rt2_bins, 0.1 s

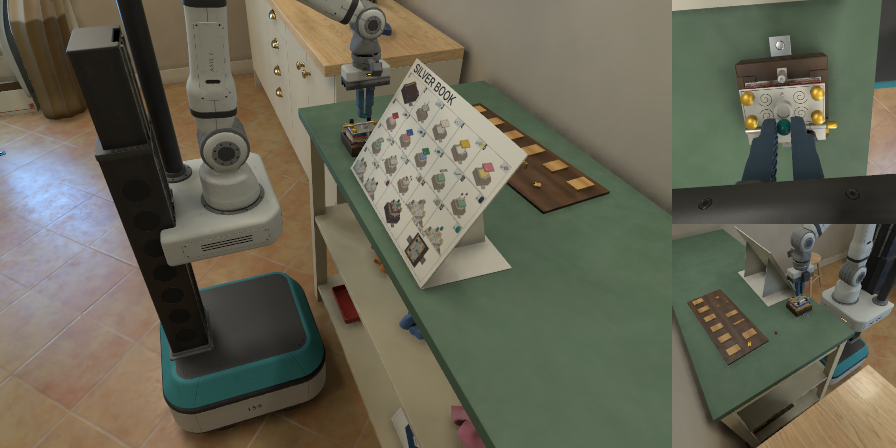R 421 -3 952, 1 0 -100, -100 1 -1, 11. Base. Camera 12 -1033 1506, 23 73 -64, 95 -31 -1

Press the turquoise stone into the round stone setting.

0 128 127 127 128 129 128 255 128 128 128
